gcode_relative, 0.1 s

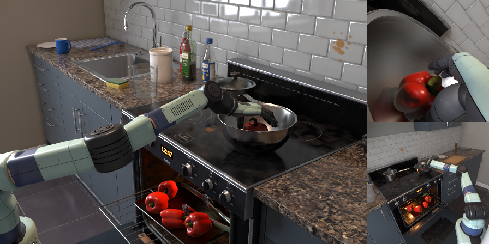R 740 432 597, 36 13 -93, 80 47 37, 96, tips 15 -11 123, 21 105 124, 4 105 125, -12 106 122, -28 104 103. Camera 729 -832 1151, -17 91 -39, 98 18 -1

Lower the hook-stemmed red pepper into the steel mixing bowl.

G91 G1 X-3.3 Y-2.0 Z10.3 A0.4 B-0.3 C0.0 S96.0
